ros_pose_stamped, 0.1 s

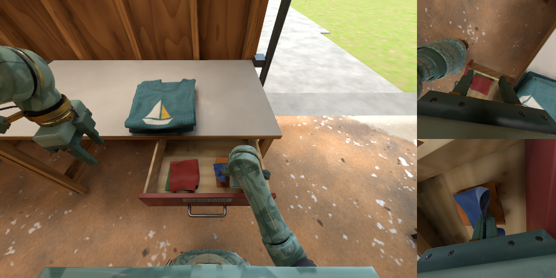R 422 -93 751, 27 0 -96, -96 1 -27, 4. L 392 303 972, 0 0 -100, 98 18 0, 56. Base. Head 0 52. Camera 171 0 1296, 62 0 -78, 0 -100 0
right_pose: {position: {x: 0.4215, y: -0.0930, z: 0.7513}, orientation: {x: -0.698, y: 0.703, z: -0.095, w: 0.100}}
right_gripper: {position: 0.0035}
left_pose: {position: {x: 0.3916, y: 0.3031, z: 0.9716}, orientation: {x: 0.641, y: 0.768, z: 0.001, w: 0.001}}
left_gripper: {position: 0.0564}
base: {forward: 0.0000, left: 0.0000, turn_left: 0.000}
head: {pan: -0.001, tilt: 0.900}

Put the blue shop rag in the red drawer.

right_pose: {position: {x: 0.4215, y: -0.0932, z: 0.7430}, orientation: {x: -0.700, y: 0.705, z: -0.078, w: 0.084}}
right_gripper: {position: 0.0014}
left_pose: {position: {x: 0.3918, y: 0.3031, z: 0.9714}, orientation: {x: 0.641, y: 0.768, z: 0.001, w: 0.001}}
base: {forward: 0.0002, left: 0.0000, turn_left: 0.000}
